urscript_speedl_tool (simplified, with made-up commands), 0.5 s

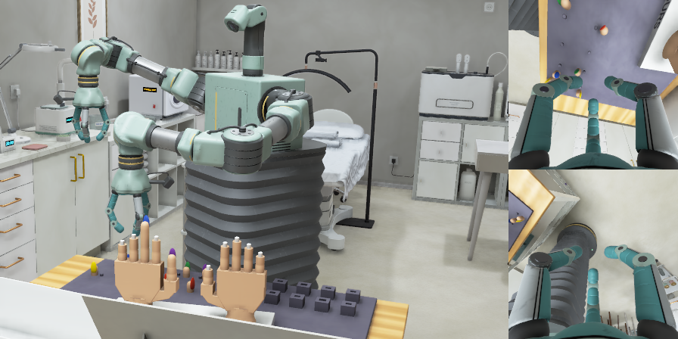R -482 348 1946, 1 100 0, -1 0 100, 39, tips 0 -28 146, 24 14 146, -24 14 147. L -281 495 1535, 1 100 0, 50 -1 -86, 39, tips 0 28 147, 24 -13 146, -23 -13 146. Base. Camera 653, 1 22 98, 100 -4 0

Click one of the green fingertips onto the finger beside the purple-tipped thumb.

right: speedl(in_tool([0.001, 0.001, 0.000, 0.00, 0.00, 0.00]), a=5)
right: rq_move(184)
right: set_thumb([0.000, 0.000, 0.000])
right: set_index([0.000, 0.000, 0.000])
right: set_middle([0.000, 0.000, 0.000])
left: speedl(in_tool([-0.007, -0.074, 0.131, 0.00, 0.00, 0.32]), a=5)
left: rq_move(185)
left: set_thumb([0.000, 0.000, 0.000])
left: set_index([0.000, 0.000, 0.000])
left: set_middle([0.000, 0.000, 0.000])
set_base([0.000, 0.000, 0.000])
